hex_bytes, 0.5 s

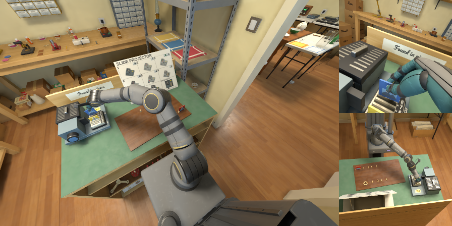R -482 523 435, -46 87 -19, -46 -6 88, 0, tips 13 34 105, 20 45 106, 6 46 106. Base. Camera 639, 0 79 62, 100 0 0

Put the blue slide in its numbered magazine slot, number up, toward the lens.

7D27F186A8227F2812FFF800800800800800800800800800800800800
